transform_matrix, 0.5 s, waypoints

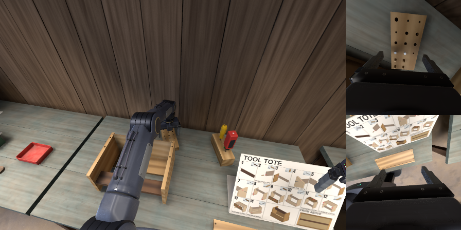R 391 -321 396, -1 0 -100, -1 -100 0, 100. L 665 315 74, 0 0 -100, 55 -83 0, 110. Base. Head 23 42. Camera 51 32 850, 68 29 -67, 38 -92 0
right matrix: 1.000 -0.005 -0.007 0.391 -0.005 -1.000 0.002 -0.321 -0.007 -0.002 -1.000 0.396; gripper: 0.100
left matrix: 0.834 0.551 -0.004 0.665 0.551 -0.834 0.002 0.315 -0.002 -0.004 -1.000 0.074; gripper: 0.110
base: 0.000 0.000 0.000
head: 0.395 0.734

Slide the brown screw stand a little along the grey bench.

right matrix: 1.000 -0.005 -0.007 0.391 -0.005 -1.000 0.003 -0.320 -0.007 -0.003 -1.000 0.396
left matrix: 0.835 0.551 0.004 0.666 0.551 -0.835 -0.003 0.316 0.002 0.005 -1.000 0.024
